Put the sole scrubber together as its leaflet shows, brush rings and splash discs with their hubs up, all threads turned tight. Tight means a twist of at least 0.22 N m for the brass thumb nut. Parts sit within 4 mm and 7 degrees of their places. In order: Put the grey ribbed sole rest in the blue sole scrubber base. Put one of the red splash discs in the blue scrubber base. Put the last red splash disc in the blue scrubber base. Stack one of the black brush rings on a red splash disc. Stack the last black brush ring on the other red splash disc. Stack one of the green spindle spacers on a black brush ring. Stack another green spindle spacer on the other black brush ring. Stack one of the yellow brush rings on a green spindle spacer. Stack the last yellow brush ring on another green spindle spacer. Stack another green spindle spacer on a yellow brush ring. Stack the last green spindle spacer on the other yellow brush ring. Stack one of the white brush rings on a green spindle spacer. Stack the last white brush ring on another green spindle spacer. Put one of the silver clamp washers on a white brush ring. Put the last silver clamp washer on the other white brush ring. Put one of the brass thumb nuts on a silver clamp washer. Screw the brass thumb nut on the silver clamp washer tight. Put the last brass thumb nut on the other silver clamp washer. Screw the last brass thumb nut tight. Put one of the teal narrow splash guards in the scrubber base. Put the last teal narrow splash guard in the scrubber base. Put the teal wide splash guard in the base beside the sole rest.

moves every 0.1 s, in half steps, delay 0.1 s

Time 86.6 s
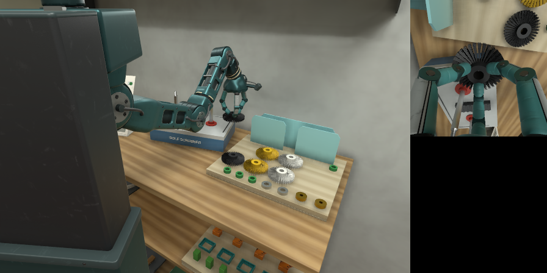C527 R532592498500600501418500443029t500477651i519511651m480512651e491573444

R449420554501488502500
R449430560501488502500
R445452568500486500500
R442476571499486498500
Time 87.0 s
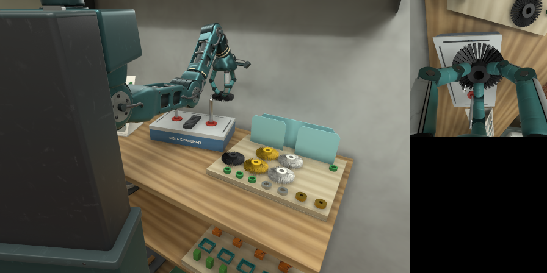C527 R521576511499600501423500436029t500477651i519511651m480512651e485555451

R452500554500490497500
R469514535502492499500i477487486m523486486
R485514516
hold
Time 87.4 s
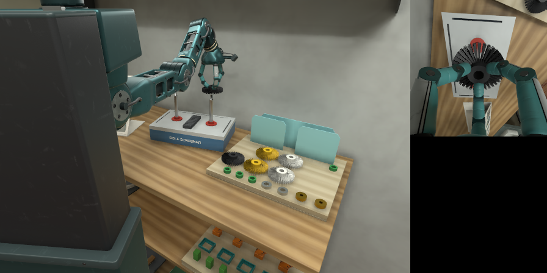C527 R512576521500600500429500430029t500477651i519511651m480512651e480550454

hold
R500500500
R500502500m523485486
R500512500
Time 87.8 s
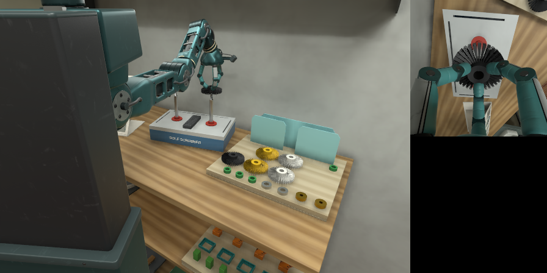C527 R512576521500600501429500430029t500477651i519511651m480512651e480550454

R502524499
R502532499
R502536499
R500540500
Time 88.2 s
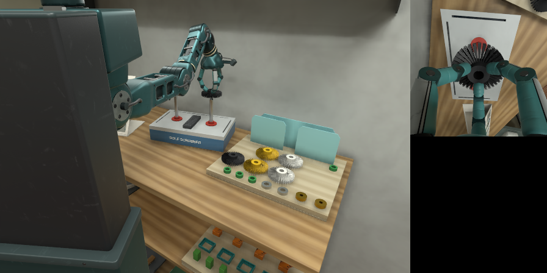C527 R512582521500600501429500430029t500477651i519511651m480512651e480556453

R500544500m523485486
R502560499m523485486
R500574500m523485486
R500578500i477486486m524485485
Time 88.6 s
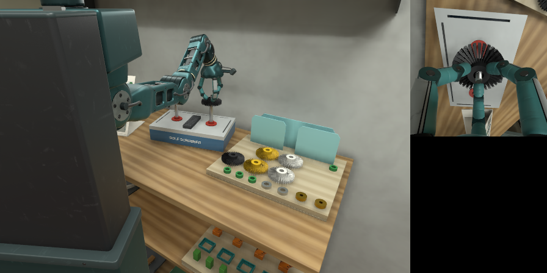C527 R512594521500600501429500430029t500477651i519511651m480512651e479565452

R501572502m523485486
R500554500m523485486
R502534499t500514494i482489491m518488490
R500518500t500505498i494496497m506496497
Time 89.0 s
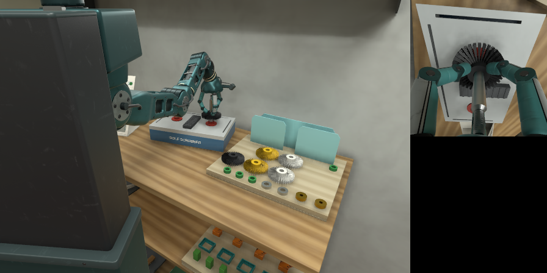C527 R512607521500600500429500430029t500477651i519511651m480512651e478572450

Rt500499500i501500500m499500500
Rt500499500
Rt500498500i501501500m499501500
Rt500498500i501501500m499501500
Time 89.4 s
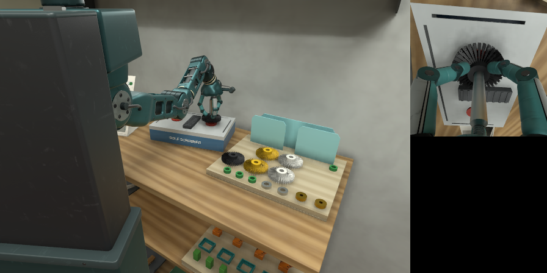C527 R512609521500600501429500430033t500475652i521512652m478513652e478572450

Rt500496500i503502500m497502500
Rt500497500
Rt500497500i503502500m497502500
R500500500t500498501i503502501
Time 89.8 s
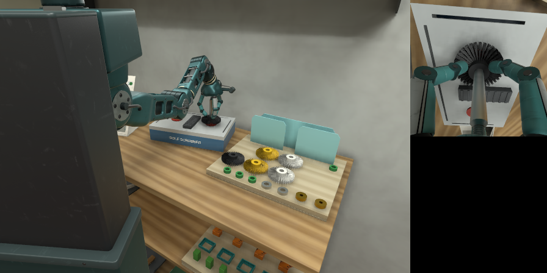C527 R512609521500600501429500430042t500471652i525514652m474515652e478572450

Rt500498501m498501501
Rt500498501
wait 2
R500478500t500498500i502501500m498501500
R500452500
R500424500t500498500i502501500
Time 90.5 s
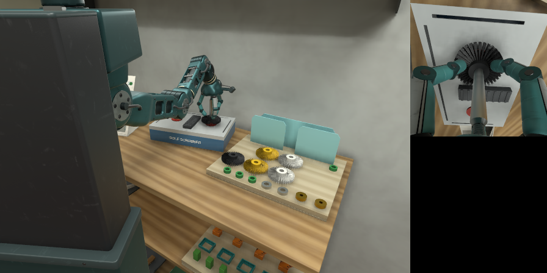C527 R512606521500600501429500430046t500468653i527516653m473516653e479570450

R500408500
R500406500
R500416497
R501436486497502500500
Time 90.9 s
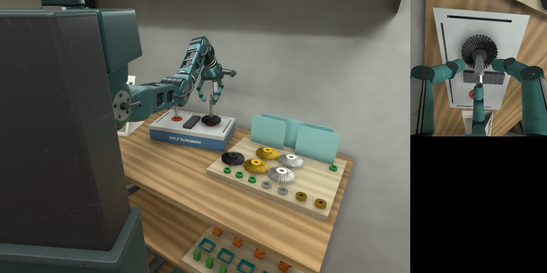C527 R512587521500600501429500430049t500467653i528516653m471517653e480557453

R505464472497504500500t500501500i499500500m501500500
R514498449500508500500t500504499i495497499m505497499
R521524429500512500500t500502500i499499500m502499500
R527546421498514501500
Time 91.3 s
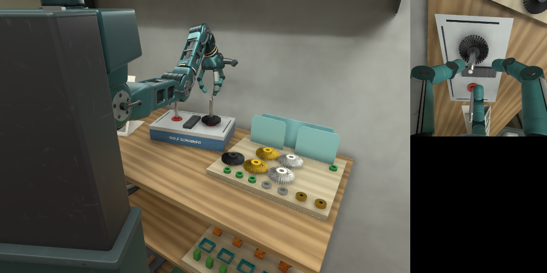C527 R514581513500600501426501433045t500469652i526515652m473515652e482565451

R529558420498514501500
R530562421498514501500
R530564421497514500500
R529564423497514500500
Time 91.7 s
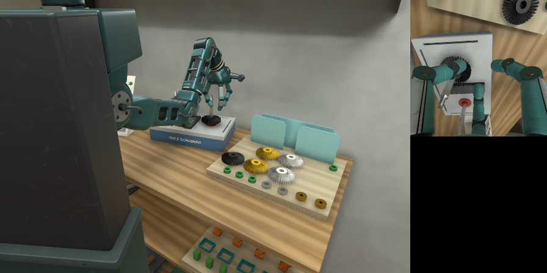C527 R520593495500600501419500441045t500469653i527515652m474515652e485584441

R530564424500512500500
R530564424500512500500
R530564424497514500500
R530560427497514500500
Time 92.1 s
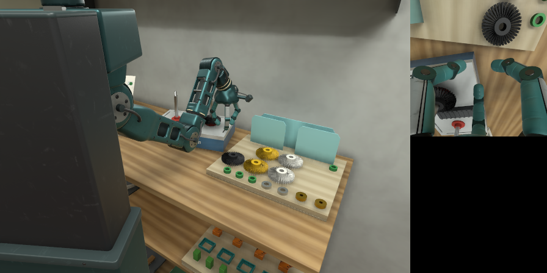C527 R527608478500600501414501450045t500469653i527515652m474515652e487599429

R526556433498512501500
R521544448498510501500
R515530466500506500500
R507514484
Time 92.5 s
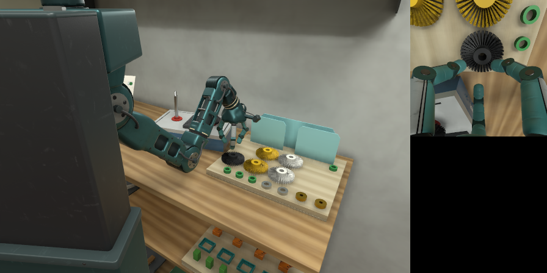C527 R532618465500600500410500457045t500469653i527515652m474515652e487607419

R500504494
hold
R500500500
R500504500
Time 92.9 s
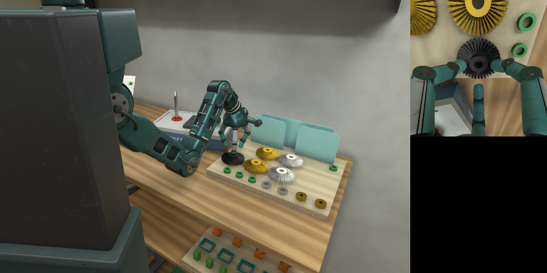C527 R533620464500600500409500458045t500469653i527515652m474515652e487607419

R500520500
R498538501
R500540503499502498500
R501532502
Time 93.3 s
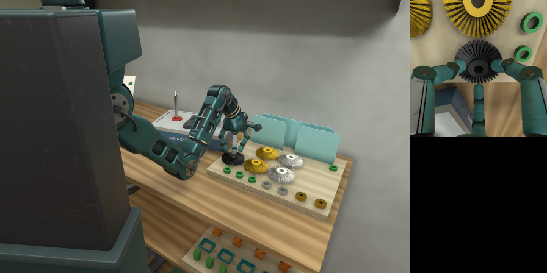C527 R533626464500600500409500458045t500469653i527515652m474515652e485610417

R500518500500500500500
hold
hold
Rt500503500i498499500m502499500
Rt500505500i496497500m504498500
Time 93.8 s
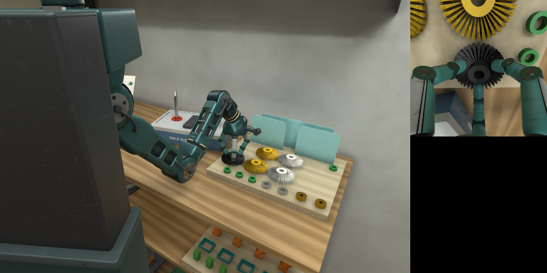C527 R533628464500600500409500458044t500470653i527515652m474515652e484611416

Rt500505500
Rt500505500i496497500m504498500
Rt500505500i496497500m504498500
Rt500504498i495497498m504497498
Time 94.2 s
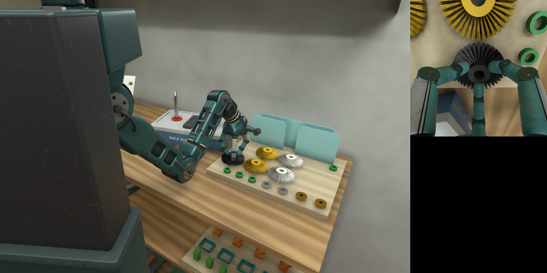C527 R533628464500600500409500458033t500476653i522513653m478513653e484611416

Rt500512495i485491493m515491493
Rt500518491i477487487m523487487
Ri479488488
Rt500515493m521488489
Ri480489489m520489489
